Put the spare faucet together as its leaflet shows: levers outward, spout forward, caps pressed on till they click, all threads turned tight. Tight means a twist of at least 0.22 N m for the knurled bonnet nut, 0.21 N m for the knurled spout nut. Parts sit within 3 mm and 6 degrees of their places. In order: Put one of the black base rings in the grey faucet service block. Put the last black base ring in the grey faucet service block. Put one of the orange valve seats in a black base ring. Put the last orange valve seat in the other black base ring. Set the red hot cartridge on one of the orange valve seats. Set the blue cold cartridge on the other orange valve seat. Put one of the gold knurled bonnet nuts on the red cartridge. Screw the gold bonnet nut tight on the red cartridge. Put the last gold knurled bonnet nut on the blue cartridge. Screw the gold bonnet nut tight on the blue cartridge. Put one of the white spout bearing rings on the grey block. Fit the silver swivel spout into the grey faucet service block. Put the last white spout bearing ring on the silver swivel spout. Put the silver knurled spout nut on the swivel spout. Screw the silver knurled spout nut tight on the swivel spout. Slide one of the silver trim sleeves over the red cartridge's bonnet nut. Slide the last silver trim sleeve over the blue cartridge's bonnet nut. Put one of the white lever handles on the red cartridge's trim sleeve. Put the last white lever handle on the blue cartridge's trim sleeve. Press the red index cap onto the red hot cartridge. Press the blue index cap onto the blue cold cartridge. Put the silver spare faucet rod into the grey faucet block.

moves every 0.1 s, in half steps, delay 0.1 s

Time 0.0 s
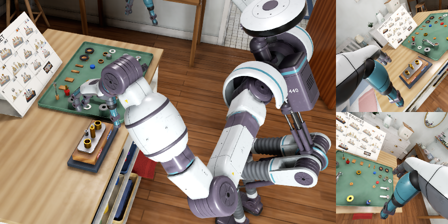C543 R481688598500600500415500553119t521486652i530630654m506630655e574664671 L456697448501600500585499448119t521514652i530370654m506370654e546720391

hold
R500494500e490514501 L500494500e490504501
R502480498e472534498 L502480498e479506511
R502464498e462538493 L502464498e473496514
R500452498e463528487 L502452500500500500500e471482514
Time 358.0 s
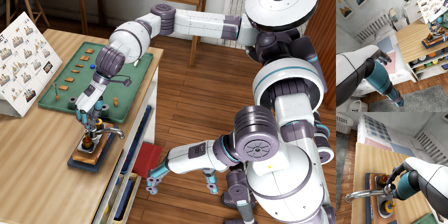C543 R442739480500600500427500431003t508542653i536575654m509556587e504695604 L520677369500600501600500495119t521514652i530370654m506370654e613712363

Rt514508497i492493497
R500498500t513510497i493492497
Rt511511496i494490496
Rt505499499i496501499
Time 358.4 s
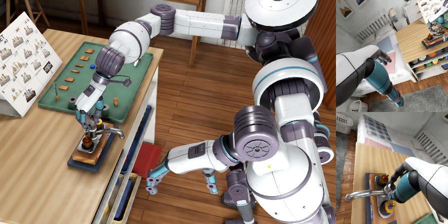C543 R441739480500600500427500431010t518537653i526579655m509556588e504695604 L520677369500600501600500495119t521514652i530370654m506370654e613712363

Rt503498499i498503500
Rt502496499i500505500
Rt498497500i502504500
Rt491500500i508501500
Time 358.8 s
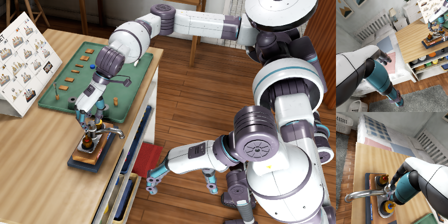C543 R441738480500600500427500431015t522534652i524583654m509556588e504695604 L520677369500600501600500495119t521514652i530370654m506370654e613712363

Rt484504500i514496500
Rt483509500i516492500
Rt489510500i511491500
Rt499511500i503490499
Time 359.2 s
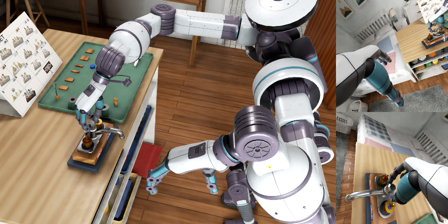C543 R441738480500600500427500431009t505538653i540579654m509556588e504695604 L520677369500600501600500495119t521514652i530370654m506370654e613712363

Rt507512499i496489498
Rt510512499i493488497
Rt510507500i494492498
Rt511506500i495493498
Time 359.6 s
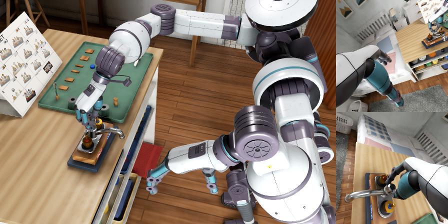C543 R442739480500600500427500431000t505545653i539573654m509556588e504695604 L520677369500600501600500495119t521514652i530370654m506370654e613712363

Rt511506499i494493497
Rt512506498i493494497
Rt513507497i492493496
Rt514508497i493493496
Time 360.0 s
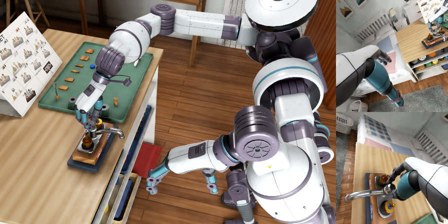C543 R441739480500600500427500431005t509541653i534576655m509556588e504695604 L520677369500600501600500495119t521514652i530370654m506370654e613712363

R500500500500502500500t514509497i494492497
Rt513511497i494491497
hold
Rt505499500i497502500
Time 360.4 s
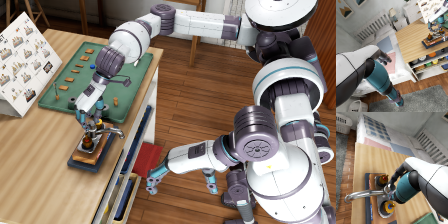C543 R441739480500600500427500432011t518536653i525580654m509556588e504695604 L520677369500600501600500495119t521514652i530370654m506370654e613712363

Rt502496499i499505500
Ri501505500
Rt495498500i506502500
Rt487503500i512498500
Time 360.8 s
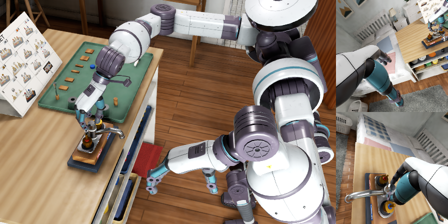C543 R442739480500600500427500432017t521533653i524585654m509556588e504695604 L520677369500600501600500495119t521514652i530370654m506370654e613712363

Rt482508500i516492500
Rt485510500i514491500
Rt494510499i506490499
Rt504511499i498490498
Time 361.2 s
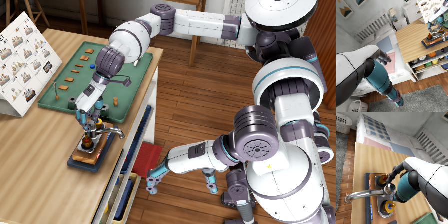C543 R441739480500600500427500432006t502540653i542577655m509556588e504695604 L520677369500600501600500495119t521514652i530370654m506370654e613712363

Rt510512499i493488497
Rt511507500i494492498
hold
Rt511506499i494493497
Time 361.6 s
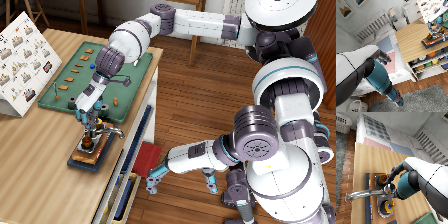C543 R441738480500600500427500432000t505544653i539573654m509556588e504695604 L520677369500600501600500495119t521514652i530370654m506370654e613712363

Rt512506499i493493497
Rt513507498i492493497
Rt514508497i493493496
Rt514509497i493492497
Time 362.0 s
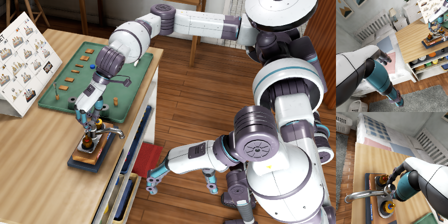C543 R441739480500600500427500432006t511540653i533577655m509556588e504695604 L520677369500600501600500495119t521514652i530370654m506370654e613712363

Rt513510497i494491497
Ri495490497
Rt504500500i496501500
Rt502497499i498504500
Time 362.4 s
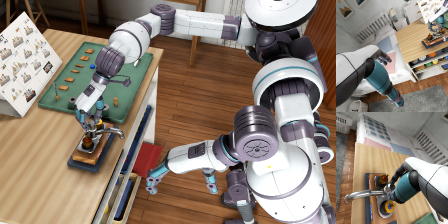C543 R441739480500600500427500432011t520537653i525580654m509556588e504695604 L520677370500600501600500495119t521514652i530370654m506370654e613712363

Rt501496499i499505500
Rt497497499i503503499
Rt490500500i510500500
Rt484506500i516495500
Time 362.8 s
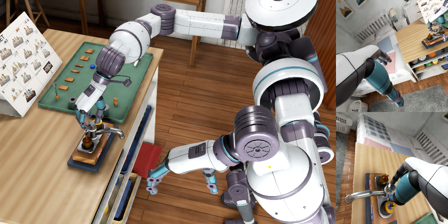C543 R442739480500600500427500432017t520533653i525584654m509556588e504695604 L520677369500600501600500495119t521514652i530370654m506370654e613712363

Rt484510500i516491500
Rt490510500i509491500
Rt500511500i501490499
Rt507512499i494489498
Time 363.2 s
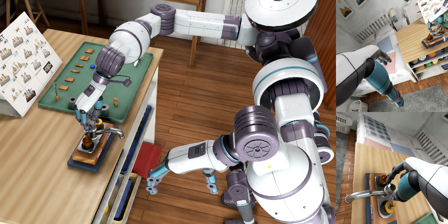C543 R441739480500600500427500432004t502542653i542576654m509556588e504695604 L520677369500600501600500495119t521514652i530370654m506370654e613712363

Rt510511499i493488497
Rt511507500i495493498
R500500500t511506499i495493497
Rt512506499i494494497
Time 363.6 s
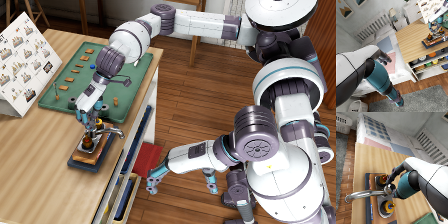C543 R441739480500600500427500432000t505544653i539573655m509556588e504695604 L520677369500600501600500495119t521514652i530370654m506370654e613712363

Rt513506498i493494497
Rt513507498i492493497
Rt514508497i492493497
Rt514509497i493492497
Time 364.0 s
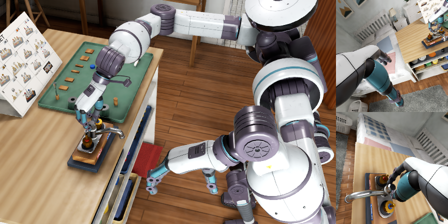C543 R441739480500600500427500432007t511539653i532578655m509556588e504695604 L520677369500600501600500495119t521514652i530370654m506370654e613712363

Rt512511496i494490496
Rt510512497i497490497
Rt503498500i497503500
Rt502496500i500505500
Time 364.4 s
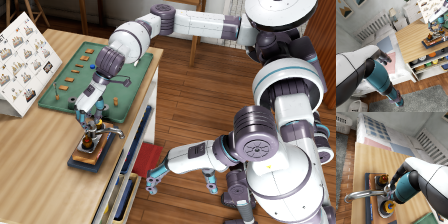C543 R441739480500600500427500432011t521537653i523580654m509556588e504695604 L520677369500600501600500495119t521514652i530370654m506370654e613712363

Rt499496500i501505500
Rt493498500i508502500
R500502500t486503500i514497500
Rt482508500i516492500
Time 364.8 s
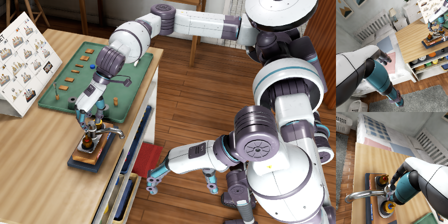C543 R442738480500600500427500432017t518533653i528585655m509556588e504695604 L520677369500600501600500495119t521514652i530370654m506370654e613712363

Rt487510499i512491499
Rt496511499i504491499
Rt506512499i497489498
Rt509512499i493488497
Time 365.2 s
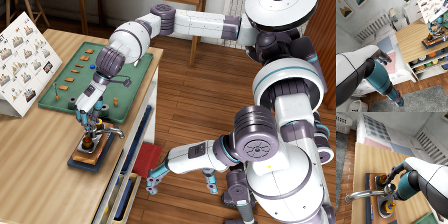C543 R442739480500600500427500432001t503543653i542574654m509556588e504695604 L520677369500600501600500495119t521514652i530370654m506370654e613712363

Rt510507500i494492498
Rt511506500
Rt512506499i495494498
Rt512506498i494494497
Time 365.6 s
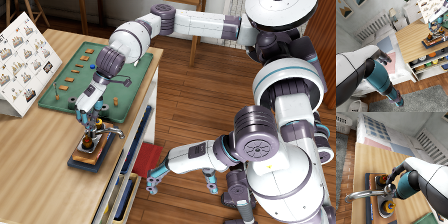C543 R442739480500600500427500432001t506543653i538574654m509556588e504695604 L520677369500600501600500495119t521514652i530370654m506370654e613712363

Rt513507498i493494497
Rt514508497i492493496
Rt514509497i492492497
Rt513510497i493491497
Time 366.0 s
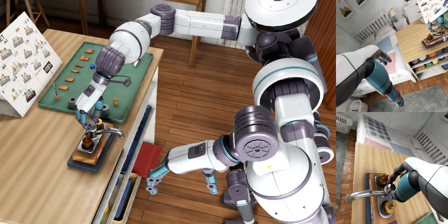C543 R441739480500600500427500432008t513539653i531579654m509556588e504695604 L520677369500600501600500495119t521514652i530370654m506370654e613712363

Rt511512496i495490497
Rt506500500i497501500
Rt503497499i499504500
Rt501496500i500504500
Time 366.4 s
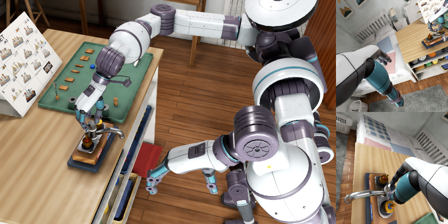C543 R441739480500600500427500432013t521535653i523582655m509556588e504695604 L520677369500600501600500495119t521514652i530370654m506370654e613712363

Rt496498500i505502500
Rt488501500i511499500
Rt483507500i516494500
Rt484510500i515491500
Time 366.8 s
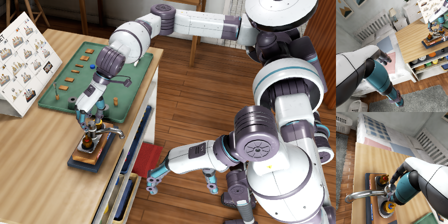C543 R442739480500600500427500432016t514533653i531584655m509556588e504695604 L520677369500600501600500495119t521514652i530370654m506370654e613712363

Rt492510499i507491499
Rt502511499i499490498
Rt509512499i494488497
Rt511508500i494491498
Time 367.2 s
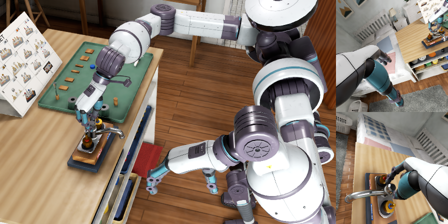C543 R442739480500600500427500432000t504544653i540573654m509556588e504695604 L520677369500600501600500495119t521514652i530370654m506370654e613712363

Rt511507500
Rt511506499i495493497
Rt511506498i494493497
Rt512507498i492493497
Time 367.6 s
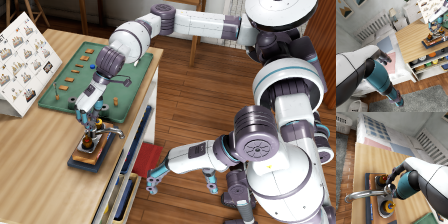C543 R441739480500600500427500432002t507543653i538575655m509556588e504695604 L520677369500600501600500495119t521514652i530370654m506370654e613712363

Rt513507498i492493497
Rt513509497i492492497
Rt513510497i494491497
Rt512511496i495490496
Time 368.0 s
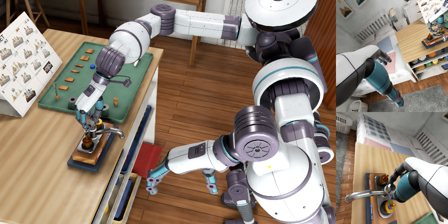C543 R441739480500600500427500432009t515538653i529579655m509556588e504695604 L520677369500600501600500495119t521514652i530370654m506370654e613712363

Rt506500499i496501499
Rt503498499i498503499
Rt501496499i499505500
Rt498497500i502504500
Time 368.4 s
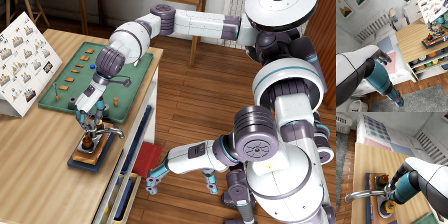C543 R441739480500600500427500432014t521535653i523582654m509556588e504695604 L520677369500600501600500495119t521514652i530370654m506370654e613712363

Rt491499500i508501500
Rt485504500i515496500
Rt483509500i517491500
Rt488510500i511491500
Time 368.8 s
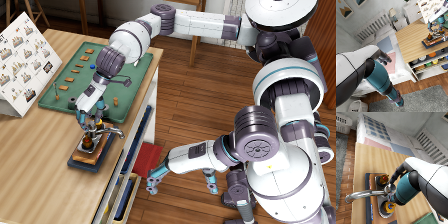C543 R442739480500600500427500432014t510535653i535583654m509556588e504695604 L520677369500600501600500495119t521514652i530370654m506370654e613712363

Rt498511500i502490499
Rt506512499i495489498
Rt510512499i493488497
Rt511507500i495492498
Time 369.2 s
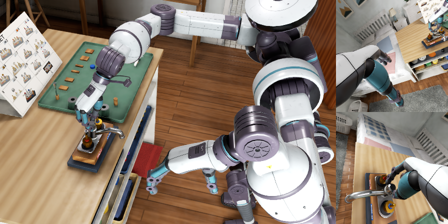C543 R442739480500600500427500432000t504545653i540573654m509556588e504695604 L520677369500600501600500495119t521514652i530370654m506370654e613712363

Ri495493498
Rt511506499i494494497
Rt512506498i493494497
Rt514506497i493493496
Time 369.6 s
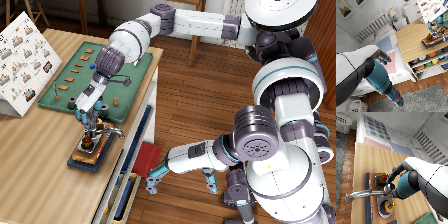C543 R442739480500600500427500432002t507542653i537575655m509556588e504695604 L520677369500600501600500495119t521514652i530370654m506370654e613712363

Rt514508497i492493497
Rt514509497i493492497
Rt512511497i493491497
Rt510512497
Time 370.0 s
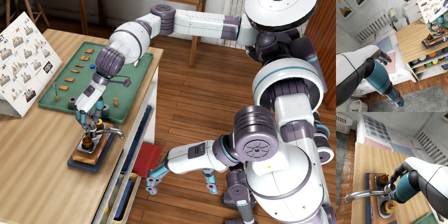C543 R441739480500600500427500432010t517537653i528579654m509556588e504695604 L520677369500600501600500495119t521514652i530370654m506370654e613712363

Rt504499500i497502500
Rt502496499i499505500
Ri501505500
Rt495498500i506502500
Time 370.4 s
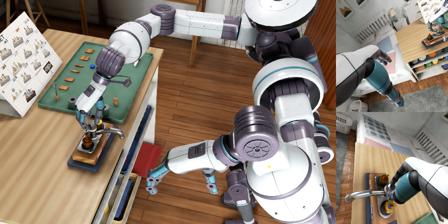C543 R441739480500600500427500432014t521534653i523583654m509556588e504695604 L520677369500600501600500495119t521514652i530370654m506370654e613712363

Rt487502500i513498500
Rt482507500i516493500
Rt485509500i514491500
Rt494510500i506491500
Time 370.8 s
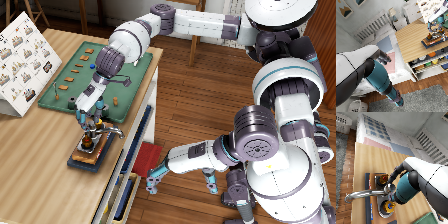C543 R442739480500600500427500432011t507537653i538581655m509556588e504695604 L520677369500600501600500495119t521514652i530370654m506370654e613712363

Rt504511499i498489498
Rt510513499i493488497
Rt511508500
R500500500t510506500i494493498
